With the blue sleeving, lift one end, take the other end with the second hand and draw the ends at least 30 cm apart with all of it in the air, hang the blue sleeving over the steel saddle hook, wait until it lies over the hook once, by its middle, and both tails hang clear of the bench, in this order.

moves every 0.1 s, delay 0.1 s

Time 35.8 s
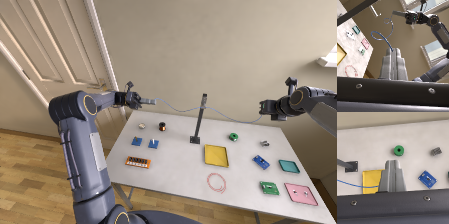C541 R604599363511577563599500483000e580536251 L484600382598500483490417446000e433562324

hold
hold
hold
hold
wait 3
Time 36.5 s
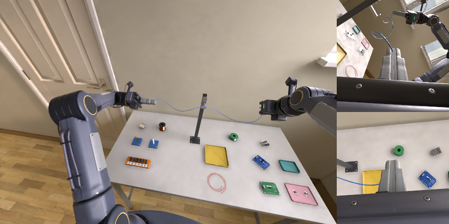C541 R604599363511577563599500483000e580536251 L484600382598500483490417446000e433562324

hold
hold
hold
hold
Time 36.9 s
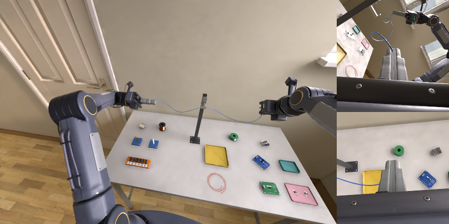C541 R604599363511577563599500483000e580536251 L484600382598500483490417446000e433562324

hold
hold
hold
hold
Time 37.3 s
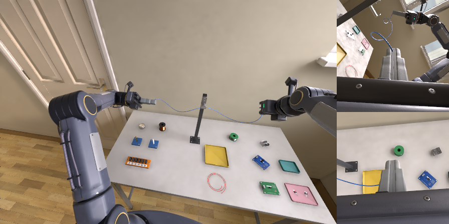C541 R604599363511577563599500483000e580536251 L484600382598500483490417446000e433562324

hold
hold
hold
hold
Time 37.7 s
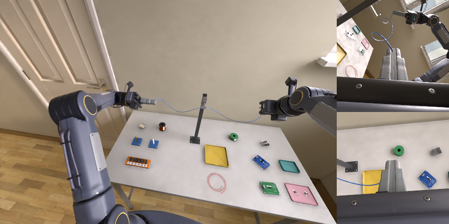C541 R604599363511577563599500483000e580536251 L484600382598500483490417446000e433562324

hold
hold
hold
hold
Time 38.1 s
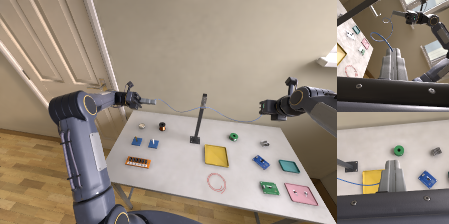C541 R604599363511577563599500483000e580536251 L484600382598500483490417446000e433562324

hold
hold
hold
hold
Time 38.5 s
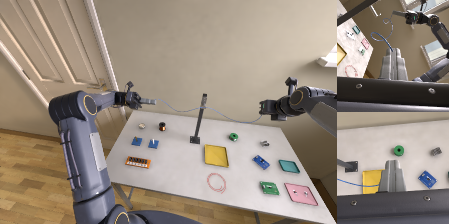C541 R604599363511577563599500483000e580536251 L484600382598500483490417446000e433562324

R501499505 L501499504
R502499512 L502499511
R504500521 L504500521e508516515
R506501527 L505500528e510522520
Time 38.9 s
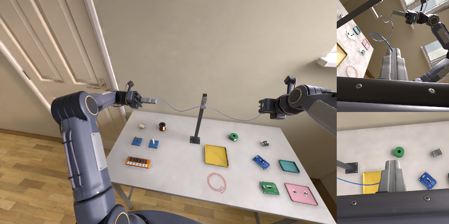C541 R604599366511577563599500483000e580537254 L485600384598500483490417446000e433563325

R505505526 L506504527
R504510521 L505510521
R501519511 L503520511
R500528503 L502528503
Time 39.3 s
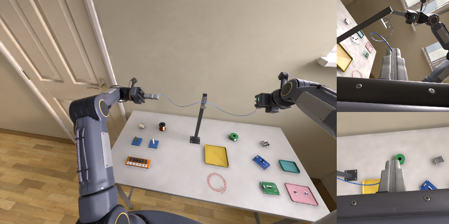C541 R606601376511577563599500483000e580539265 L487602395598500482490417446000e436573333

R498533499 L502533499
R497534499 L503535498501500502500
R494539500 L506539497502500506500
R490542501 L511543497502500509500
